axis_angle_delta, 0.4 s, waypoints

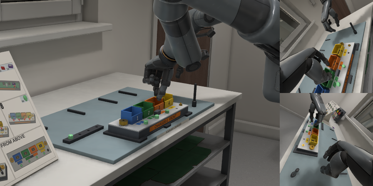R 512 -178 120, 0 1 -100, 47 88 1, 26, tips 17 26 123, 25 68 125, 6 68 124, -13 40 67. L 456 64 114, 14 5 -99, -78 62 -8, 11, tips 17 -27 123, 25 -66 125, 6 -44 72, -13 -40 64. Base. Camera -139 1297 476, 45 -85 -26, -88 -48 4

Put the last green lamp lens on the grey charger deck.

right position: 0.0 0.0 0.0; gripper: 2.6; thumb: 0.0 0.0 0.0; index: 0.0 0.0 0.0; middle: 0.0 0.1 0.0; ring: 0.0 0.0 0.0
left position: 6.7 13.5 0.3; rotation: -0.14 0.16 0.98 21.6; gripper: 1.1; thumb: 0.0 0.0 0.0; index: 0.0 0.0 0.0; middle: 0.0 0.0 0.3; ring: 0.0 0.0 0.1
base: 0.0 0.0 0.0
